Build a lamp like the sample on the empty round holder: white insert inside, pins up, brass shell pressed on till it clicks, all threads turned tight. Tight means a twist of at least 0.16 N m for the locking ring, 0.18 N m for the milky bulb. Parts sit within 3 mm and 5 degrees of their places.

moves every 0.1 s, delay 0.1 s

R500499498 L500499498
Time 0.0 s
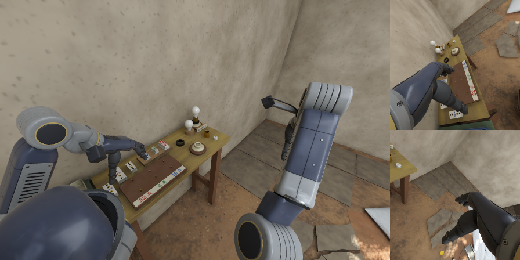C535 R577583343500600500556500583096t515488623i521606624m504606625r487607622l472604602e534587276 L449592328500600500444500417096t515512623i521394624m504394625r487393622l472396602e397599275 E534534

R500498498 L500497498
R500493499e500494500 L500493499e500494501
R500487499e500487500 L501487499e501488500
R501482498e500482500 L501482499e501483500
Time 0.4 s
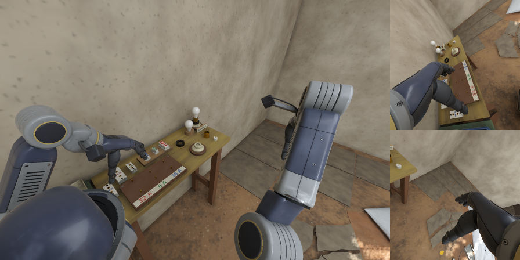C535 R577582343500600499556500583096t515488623i521606624m504606625r487607622l472604602e534587276 L449591328500600500444500417096t515512623i521394624m504394625r487393622l472396602e396599275 E534534

R501478498e500479500 L500477498e499478501
R500474498e501476501 L500474498e499476504
R500475498e501476501 L500475498e500478504
R500478499e500479500 L500478499e500480501
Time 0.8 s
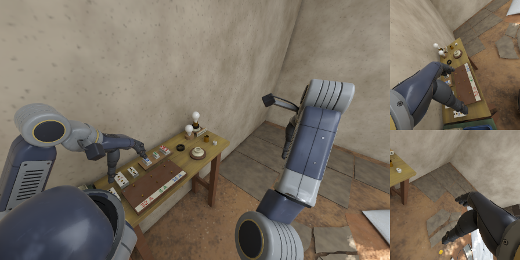C535 R577581343500600499556500583096t515488623i521606624m504606625r487607622l472604602e534587276 L449590328500600500444500417096t515512623i521394624m504394625r487393622l472396602e396599275 E534534

R500479499e500480500 L501479499e500480500
R500479498e500479500 L501479498e500480500
R501479498e500479500 L500479498e500480500
R500479498e500480500 L500479498e500480500
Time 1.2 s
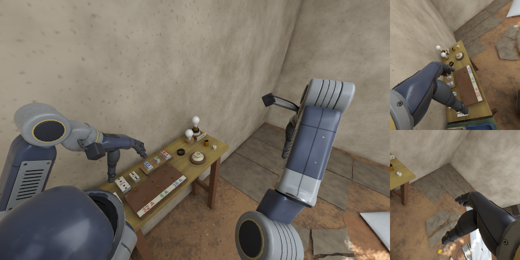C535 R577581343500600499556501583096t515488623i521606624m504606625r487607622l472604602e534587276 L449590328500600500444500417096t515512623i521394624m504394625r487393622l472396602e396599276 E534534

R500479498e500480500 L500479499e500480500
R500479499e500479500 L501479499e500480501
R501478499e500478500 L501478498e501480502
R501477498e500478500 L500478498e500479501
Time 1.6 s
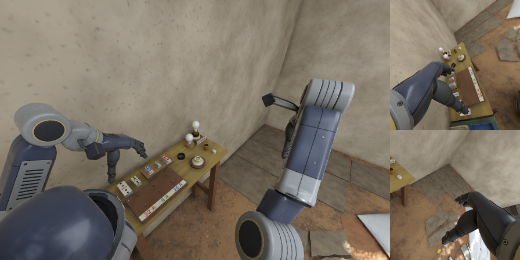C535 R576581343500600499556501583096t515488623i521606624m504606625r487607622l472604602e534587276 L449590329500600500444500417096t515512623i521394624m504394625r487393622l472396602e396599276 E534534

R501479498e500480500 L500479498e500480499
R500480498e500480500 L500479498e500480499
R500482498e500482499 L501482498e501481497
R500487498e499486499 L501488499e502487496
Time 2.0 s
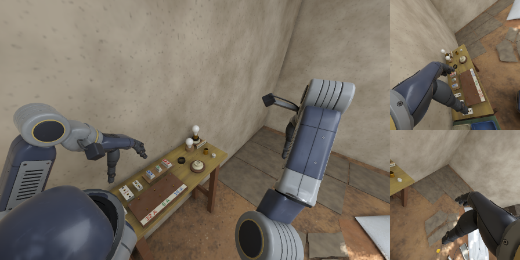C535 R577582343500600499556500583096t515488623i521606624m504606625r487607622l472604602e534587276 L449590328500600500444500417096t515512623i521394624m504394625r487393622l472396602e396599276 E534534

R500494498 L500494499
hold
hold
hold
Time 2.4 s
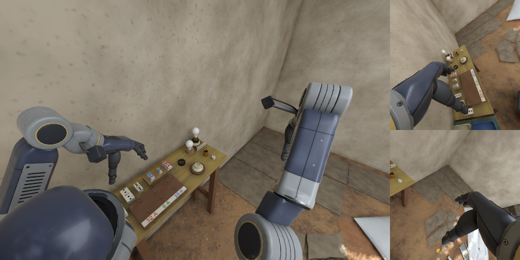C535 R577583343500600499556501583096t515488623i521606624m504606625r487607622l472604602e534587276 L449592329500600500444500417096t515512623i521394624m504394625r487393622l472396602e397599274 E534534

hold
R501499498
R503498498501501500500
R507496498502502501500
R512493496504504501500e510503501
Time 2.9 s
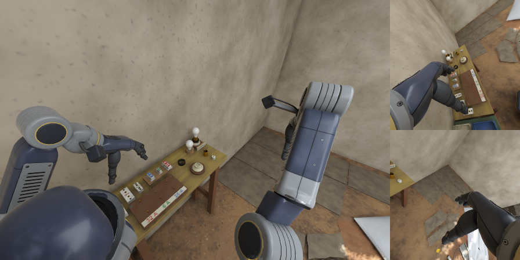C535 R577583343500600500556500583096t515488623i521606624m504606625r487607622l472604602e534587276 L449592329500600500444500417096t515512623i521394624m504394625r487393622l472396602e396599274 E534534

R517491495506506501500e516506501
R523489494508508501500e520507501
R526485492509510501500e524507501
R529483490510511502500e528507500
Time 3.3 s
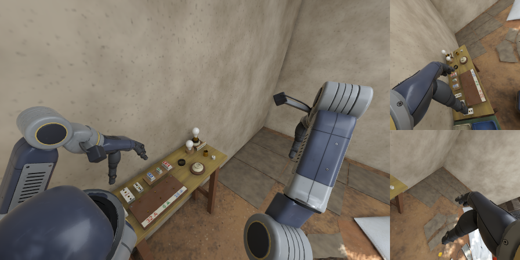C535 R584579342499600509564494577096t515488623i521606624m504606625r487607622l472604602e540589276 L449592329500600500444500417096t515512623i521394624m504394625r487393622l472396602e397599274 E534534

R531482488512510502500e531508499
R531480486513510501500e535510496
R531480485513509500500e538510494
R530479484513507499500e540510491
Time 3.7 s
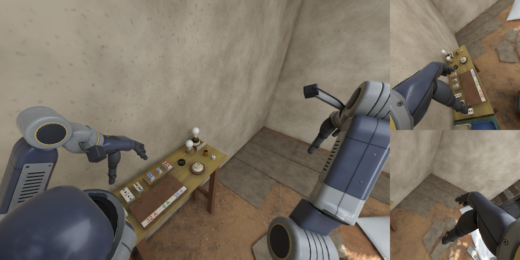C535 R597571338500597526575483564096t515488623i521606624m504606625r487607622l472604602e554592275 L449592329500600500444500417096t515512623i521394624m504394625r487393622l472396602e396599274 E534534

R528481482512505497500e543510487
R526482481510503495500e544509484
R523485481507499493500e544507481
R521488482504496490500e545505477
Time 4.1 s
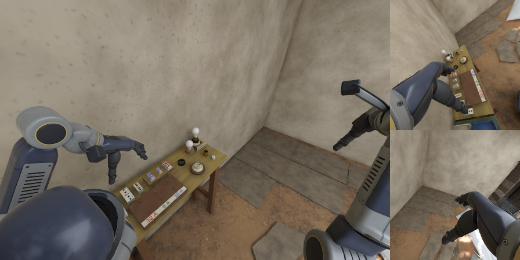C535 R610563332507590542579469553096t515488623i521606624m504606625r487607622l472604602e573597270 L449592329500600500444500417096t515512623i521394624m504394625r487393622l472396602e396599274 E534534

R519492482501494488500e545504472
R516497481498492488500e542504469
R514503481496491488500e540503465
R513509481493490488500e538503461
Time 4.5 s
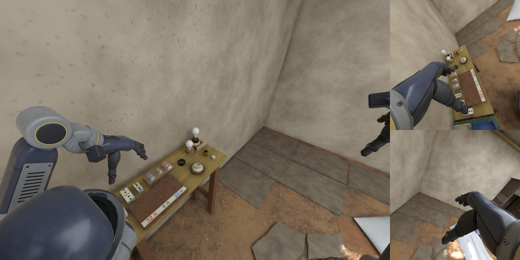C535 R618559325518587545569456557096t515488623i521606624m504606625r487607622l472604602e592599258 L449592329500600500444500417096t515512623i521394624m504394625r487393622l472396602e396599274 E534534

R511516479491489489500e534502459
R508522478490489492500e530503456
R506527477489490494500e526502454
R504531475488490496500e521502453 L500499498
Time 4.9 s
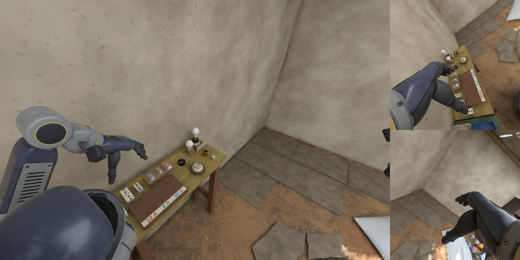C535 R623566316527589537549454574096t515488623i521606624m504606625r487607622l472604602e607600239 L449592329500600500444500417096t515512623i521394624m504394625r487393622l472396602e396599274 E534534

R502535473488490498500e516502453
R499537472488490500500e513502453
R497537471489490502500e509501455
R495536470489491504500e505501457
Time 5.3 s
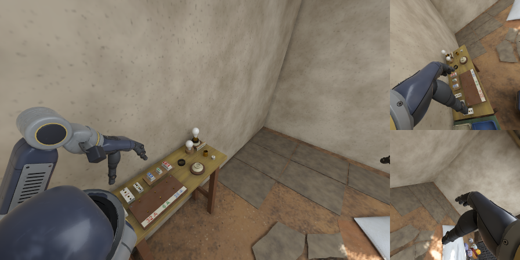C535 R624582304527593524535467588096t515488623i521606624m504606625r487607622l472604602e615601218 L449592329500600500444500417096t515512623i521394624m504394625r487393622l472396602e396599274 E534534

R493535470490492505500e501500461
R491533471491493506500e499500463
R490530473492494507500e498499467
R489527474492494508500e497498471
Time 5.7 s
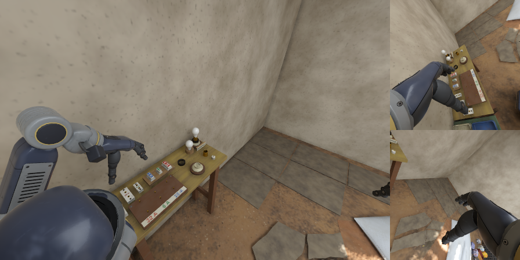C535 R621598291518598512525484595096t515488623i521606624m504606625r487607622l472604602e615602200 L449592329500600500444500417096t515512623i521394624m504394625r487393622l472396602e396599275 E534534

R488523476494495507500e495500474
R489519479495496506500e495500478
R490515483496497506500e495499482
R491511486497498506500e496499486
